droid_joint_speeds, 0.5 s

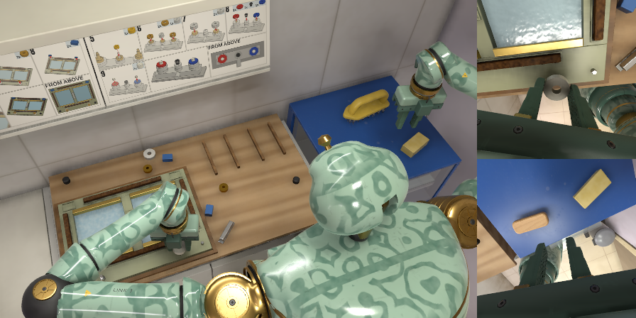R joints 131 76 -100 118 -121 130 11, 399 -366 1060, 0 0 -100, -25 -97 0, 28. L joints 116 74 -111 141 -123 100 15, 338 287 918, -1 0 -100, -34 -94 0, 35. Torso joints 266. Base. Camera -158 325 1938, 55 -21 -81, -35 -94 1

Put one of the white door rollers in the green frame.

[0.00, 0.00, 0.00, 0.00, 0.00, 0.00, 0.00, 0.74, -0.01, 0.01, -0.01, 0.00, -0.01, -0.01, 0.00, 1.00, 0.000, 0.000, 0.000, 0.000]
